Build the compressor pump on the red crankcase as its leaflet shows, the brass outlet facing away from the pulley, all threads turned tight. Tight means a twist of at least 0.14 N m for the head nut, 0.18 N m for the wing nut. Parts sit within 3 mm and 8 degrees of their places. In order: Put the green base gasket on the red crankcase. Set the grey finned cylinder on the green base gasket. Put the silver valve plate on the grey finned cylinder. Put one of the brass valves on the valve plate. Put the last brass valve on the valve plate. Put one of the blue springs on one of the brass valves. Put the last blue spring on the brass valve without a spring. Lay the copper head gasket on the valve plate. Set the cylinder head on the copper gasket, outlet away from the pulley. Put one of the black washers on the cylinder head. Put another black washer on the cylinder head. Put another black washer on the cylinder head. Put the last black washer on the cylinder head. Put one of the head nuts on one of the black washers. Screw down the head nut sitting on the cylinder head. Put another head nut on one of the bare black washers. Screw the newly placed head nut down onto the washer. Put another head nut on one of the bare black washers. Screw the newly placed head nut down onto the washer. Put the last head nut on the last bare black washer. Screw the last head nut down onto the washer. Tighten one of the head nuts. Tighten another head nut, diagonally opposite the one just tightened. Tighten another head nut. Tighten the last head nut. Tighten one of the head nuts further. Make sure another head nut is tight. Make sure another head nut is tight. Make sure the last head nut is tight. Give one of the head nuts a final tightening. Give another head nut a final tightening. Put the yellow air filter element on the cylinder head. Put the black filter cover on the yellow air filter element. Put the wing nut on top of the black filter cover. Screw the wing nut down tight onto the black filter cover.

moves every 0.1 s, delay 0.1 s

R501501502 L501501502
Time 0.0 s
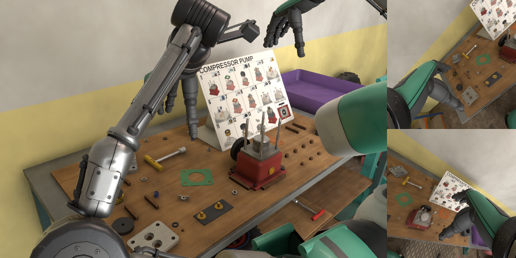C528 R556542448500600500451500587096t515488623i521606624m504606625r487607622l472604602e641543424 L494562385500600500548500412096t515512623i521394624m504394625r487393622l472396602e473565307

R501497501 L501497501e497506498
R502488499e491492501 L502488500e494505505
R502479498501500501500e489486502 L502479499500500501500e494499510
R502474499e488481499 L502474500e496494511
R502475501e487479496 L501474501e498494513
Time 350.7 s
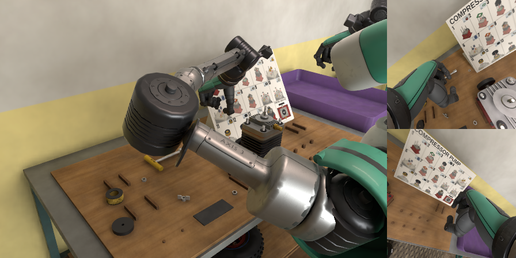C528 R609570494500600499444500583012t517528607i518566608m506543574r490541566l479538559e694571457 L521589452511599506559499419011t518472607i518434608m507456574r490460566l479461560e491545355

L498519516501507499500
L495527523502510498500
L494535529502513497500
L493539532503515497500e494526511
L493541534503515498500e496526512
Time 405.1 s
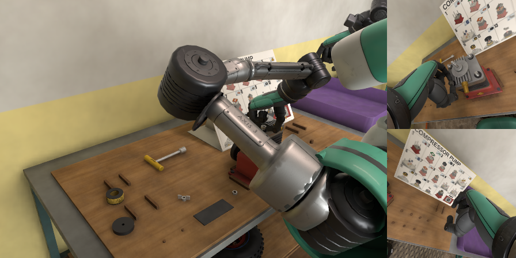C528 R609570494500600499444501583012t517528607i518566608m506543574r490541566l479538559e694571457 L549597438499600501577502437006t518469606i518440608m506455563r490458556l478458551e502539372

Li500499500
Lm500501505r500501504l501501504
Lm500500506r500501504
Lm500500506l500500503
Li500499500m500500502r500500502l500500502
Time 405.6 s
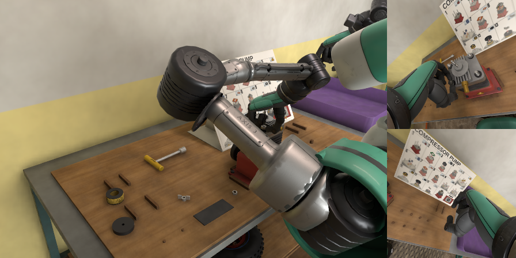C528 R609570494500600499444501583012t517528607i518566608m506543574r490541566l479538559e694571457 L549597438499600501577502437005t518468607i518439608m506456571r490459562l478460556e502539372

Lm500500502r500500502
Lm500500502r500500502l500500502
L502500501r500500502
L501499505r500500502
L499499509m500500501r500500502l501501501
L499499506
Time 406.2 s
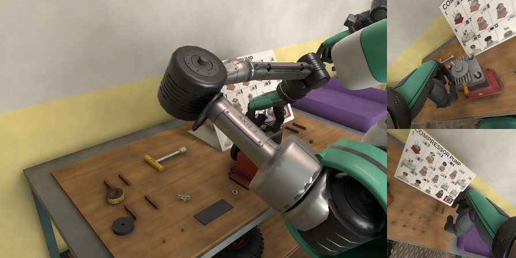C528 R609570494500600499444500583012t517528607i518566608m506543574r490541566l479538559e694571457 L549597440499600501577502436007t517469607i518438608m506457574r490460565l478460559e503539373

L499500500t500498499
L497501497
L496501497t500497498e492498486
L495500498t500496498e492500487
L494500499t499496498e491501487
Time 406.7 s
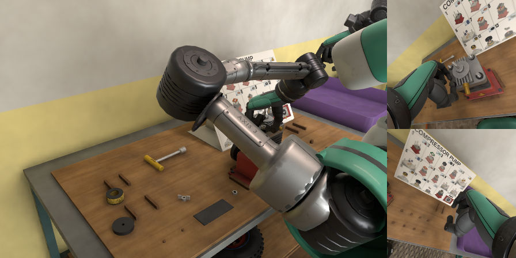C528 R609570494500600499444500583012t517528607i518566608m506543574r490541566l479538559e694571457 L547597439498600501577502436008t518470608i518438608m506457574r490460566l479461559e502539371

L493501501t499495498e490505489
L492501503t499494497e491504489
L491501502
L494500498
L510500487t502496498
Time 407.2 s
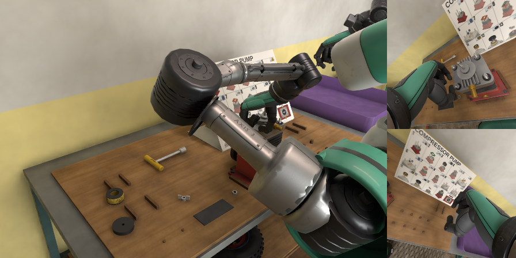C528 R608571494500600499444501583012t517528607i518566608m506543574r490541566l479538559e694571457 L543597438499600501577502437003t517465605i518438608m506457574r490460566l479461559e500540368

L526500478t501500501
L525500486t501503502
L513501500
L503501508t500502501
L499501508i500501500
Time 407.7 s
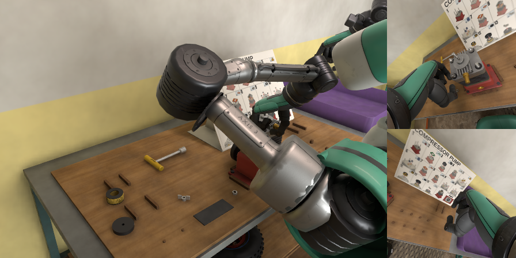C528 R608570494500600499444500583012t517528607i518566608m506543574r490541566l479538559e694571457 L550597434498600501578502437005t518467606i518438608m506457574r490460566l479461559e502538371

L500501509
L502500509
L505500509
L506501507i500502499
L508501505
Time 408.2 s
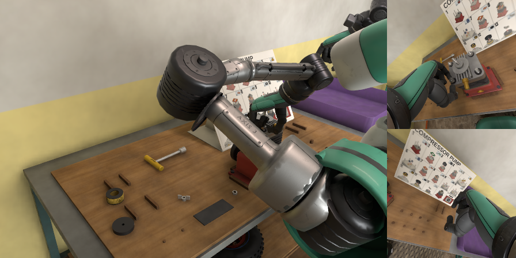C528 R608571495500600499444501583012t517528607i518566608m506543574r490541566l479538559e694571457 L550597437499600501578502437006t518467607i517436609m506457574r490460566l479461559e503539373

L507501504i501504498
L500501507e496500494
L492501509i501505498
L491500505
L496500499i499500500
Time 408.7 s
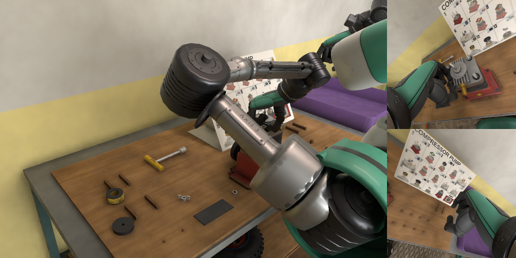C528 R609570494500600499444500583012t517528607i518566608m506543574r490540566l479539559e694571457 L549597440499600501577502436006t518469607i518440607m506457574r490460566l479461559e503539373

L497501496i499498500
L496501496t498498499i500498501
L494501497t498498498
L493501498t497497498
L492501501
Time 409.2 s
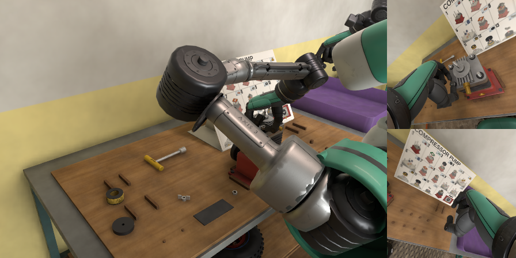C528 R609570494500600499444500583012t517528607i518566608m506543574r490540566l479539559e694571457 L547597438498600501577502436007t518470607i518438608m506457574r490460566l479461559e501539371

L493501504t498496498
L493501502t500496498
L495501497
L510501486t503497499
L525500478t502501501
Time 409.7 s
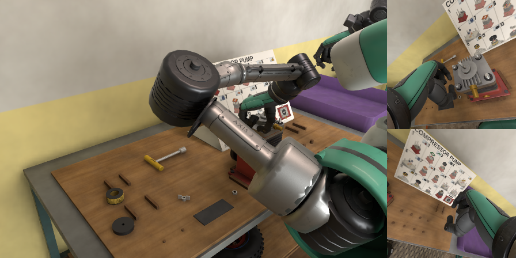C528 R608571495500600499444501583012t517528607i518566608m506543574r490540566l479539559e694571457 L544597436499600501577502437003t516465605i518438608m506457574r490460566l479461559e500540368

L525500486t501502501
L513501501e502496500
L503501508
L500500508
L500501508
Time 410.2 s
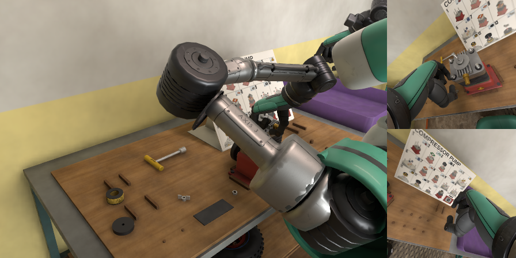C528 R608570494500600499444501583012t517528607i518566608m506543574r490540566l479539559e694570457 L550597434499600501578502437005t517467606i518438608m506457574r490460566l479461559e502538371

L502500509i500500499
L504501509
L506501508i500502499
L508501505
L508500504i500504499
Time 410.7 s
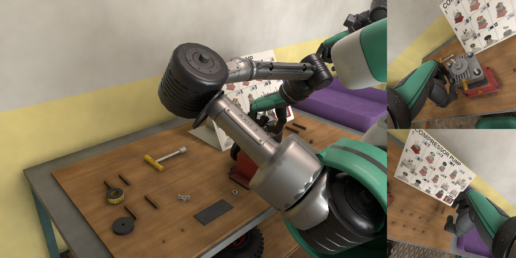C528 R608571495500600499444501583012t517528607i518566608m506543574r490540566l479539559e694571457 L550597438499600501577502437006t517468606i517436609m506457574r490460566l479461559e503538373

L500501507i501505498
L492501510
L491501505
L495500499i500500501
L497501495i500498501
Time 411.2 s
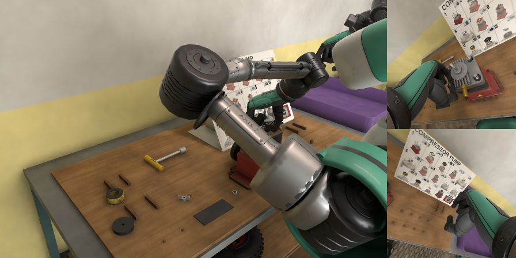C528 R609570494500600499444500583012t517528607i518566608m506543574r490540566l479539559e694571457 L548597440499600501577502436006t518469607i518440607m506457574r490460566l479461559e503539373

L497501495
L495501497t498498499
L493501499t498498499
L492501502
L493501503t499497498
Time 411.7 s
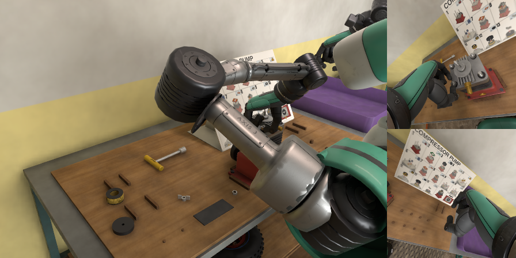C528 R609570494500600499444500583012t517528607i518566608m506543574r490540566l479539559e694571457 L546597438498600501577502436007t516469607i518438608m506457574r490460566l479461559e501539370

L492501502t500497498
L495501498t501497498
L510500486t502497499
L526500477t501500500e502493495
L525500486t501501501
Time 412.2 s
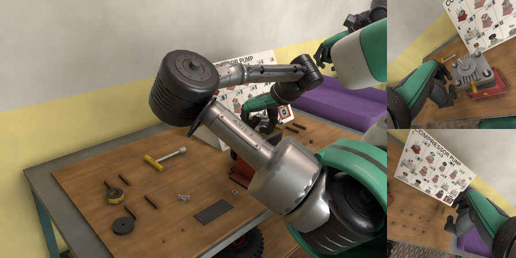C528 R608571495500600499444501583012t517528607i518566608m506543574r490540566l479539559e694571457 L548597434499600501577502437004t517466605i518438608m506457574r490460566l479461559e500539369

L513501501
L503501509t500501501
L499501508
L500501508
L502500509
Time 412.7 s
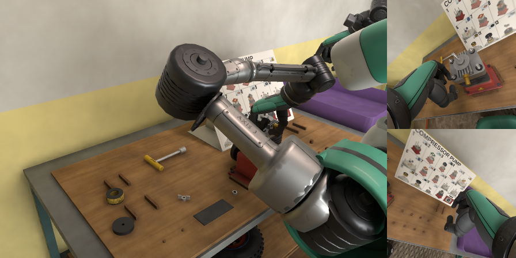C528 R608570494500600499444500583012t517528607i518566608m506543574r490540566l479539559e694571457 L549597434499600501578502437005t517467607i518438608m506457574r490460566l479461559e502538371

L505500509
L506501508i500502499
L508501506i500504499
L507501503
L502501501i500505499
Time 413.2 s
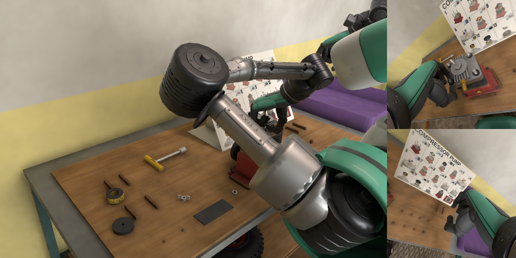C528 R608571495500600499444501583012t517528607i518566608m506543574r490540566l479539559e694571457 L551597438499600501577502437007t517468607i517435609m506457574r490460566l479461559e504538373

L495501501i501506498
L494501500
hold
Li500502499
hold
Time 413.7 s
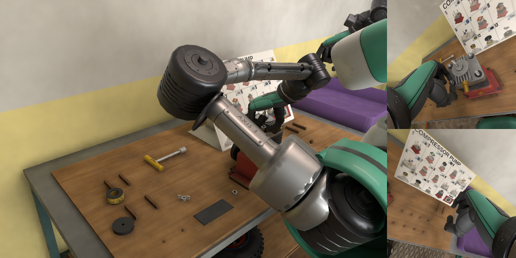C528 R609571494500600499444501583012t517528607i518566608m506543574r490540566l479539559e694571457 L549597438499600501577502437004t517468607i518440607m506457574r490460566l479461559e502539372

Li500501499
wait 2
L501500506i499500500
L500500510
L499500507i500499500
L498501501t501499499i500499501
L497501497
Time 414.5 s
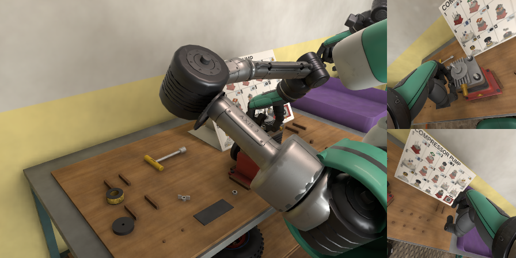C528 R609570494500600499444500583012t517528607i518566608m506543574r490540566l479539559e694571457 L549597440498600501577502436006t518469608i518439607m506457574r490460566l479461559e503539373

L496501496t500498498
L494501497
L493501499t498498498
L492501501t497497498
L491501503
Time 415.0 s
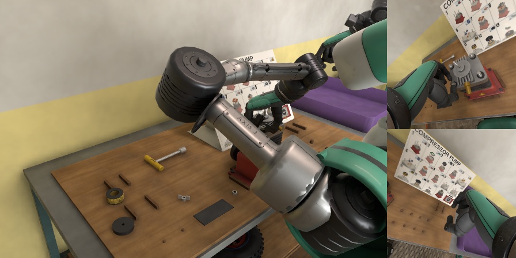C528 R609570494500600499444500583012t517528607i518566608m506543574r490540566l479539559e694571457 L547597438498600501577502436007t518470607i518439608m506457574r490460566l479461559e501540371

L490501503t498496498
L493500499
L510500487t501497499e496495488
L525500478t502500500
L524500486t502502501
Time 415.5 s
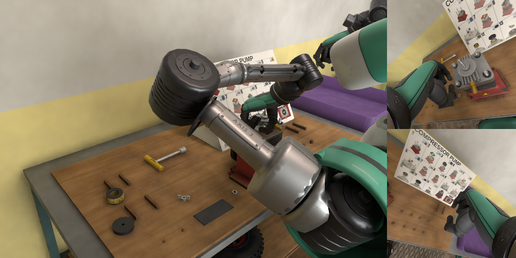C528 R608570495500600499444501583012t517528607i518566608m506543574r490540566l479539559e694571457 L547597434499600501577502437003t517466605i518439608m506457574r490460566l479461559e501538369

L513501500t501502501
L502501508
L499501508
L500501509
L502501509i500499499
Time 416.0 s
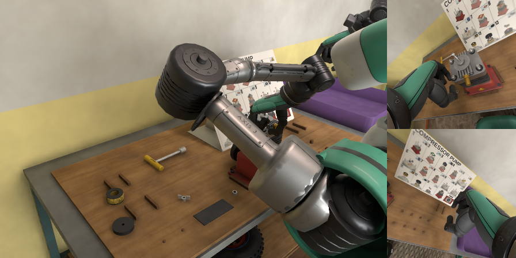C528 R608570494500600499444501583012t517528607i518566608m506543574r490540566l479539559e694571457 L549597435499600501578502437005t518467606i518438608m506457574r490460566l479461559e502538371

L504500509
L506500507
L507500505
L507501504i501503499
L500501507i501504499
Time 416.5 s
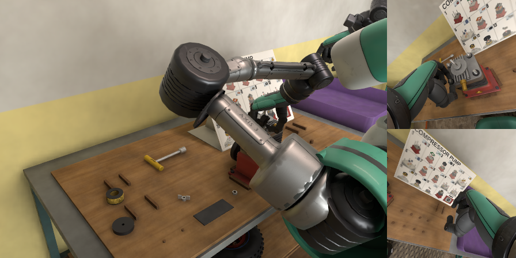C528 R608571495500600499444501583012t517528607i518566608m506543574r490540566l479539559e694571457 L551597438499600501577502437006t518468606i518436608m506457574r490460566l479461559e504538373

L493501510
L492500506i500503499
L496500499i499500500
L498500495
L497501495
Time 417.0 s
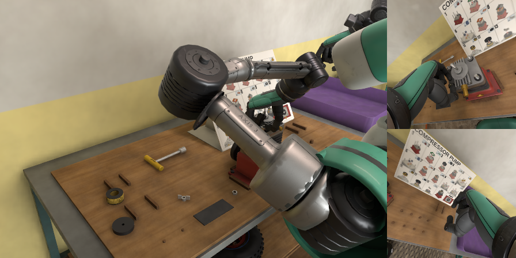C528 R609571494500600499444500583012t517528607i518566608m506543574r490540566l479539559e694571457 L548597440499600501577502436006t519469607i518439607m506457574r490460566l479461559e503539372

L495501496t498498499
L493501498
L493501501
L493501504t498497498
L492501503t500496498
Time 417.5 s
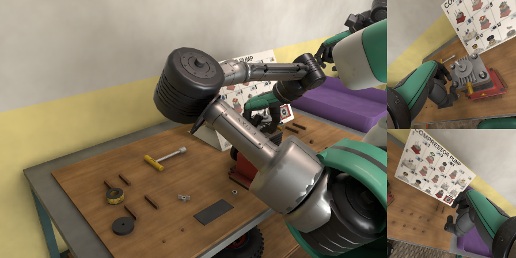C528 R609570494500600499444500583012t517528607i518566608m506543574r490540566l479539559e694571457 L545597438498600501577502436006t516469607i518439608m506457574r490460566l479461559e501540370

L494501498
L509501486e495497488
L524500478t501500500e501493494
L524499486t501502500e504494499
L514500501
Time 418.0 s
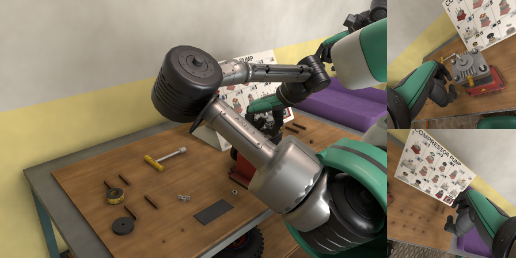C528 R609570494500600499444500583012t517528607i518566608m506543574r490540566l479539559e694571457 L550597433498600502577502436004t517467606i518439608m506457574r490460566l479461559e502537370

L503501509
L499501508t500500501
L499502508t500500501i500499501
L501501509i499497502
L503501511i499496502
